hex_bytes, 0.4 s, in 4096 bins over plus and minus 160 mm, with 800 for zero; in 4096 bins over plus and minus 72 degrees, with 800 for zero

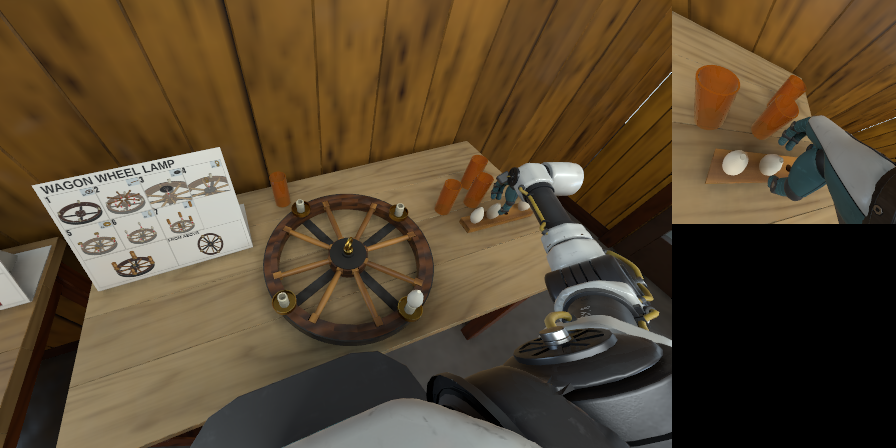R 498 616 569, 0 100 0, 13 0 99, 48, tips 15 16 124, 24 78 125, 6 78 126, -10 40 66, -21 40 59. Base. Camera 1503, 0 78 62, 100 0 0

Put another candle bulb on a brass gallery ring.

80780298680080080081C800800800800800800800800800800800800800800800800800800
